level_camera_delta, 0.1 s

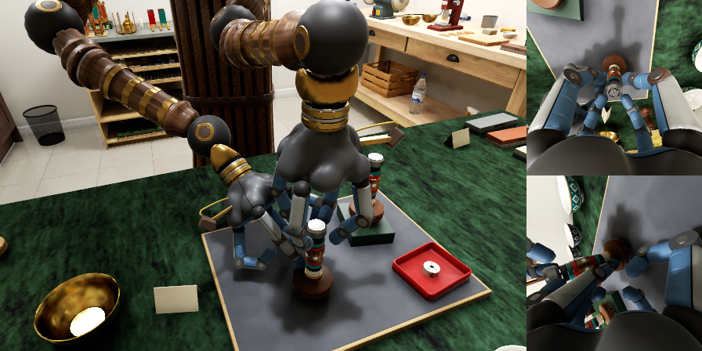R 49 462 424, 57 62 -54, 13 58 80, 15, tips 0 0 179, 35 0 132, 0 34 132, -34 0 132. L 72 364 400, 0 100 0, 85 0 -53, 45, tips 0 33 179, 32 0 179, 0 -32 178, -32 0 179. Base. Camera 527, -2 55 83, 100 3 0

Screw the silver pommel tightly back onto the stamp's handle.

R500500500500500500499t500500499i500500500m500500500r500500500 L500499500500452500501t500500500i500500500m500500500r500500500 B500500500
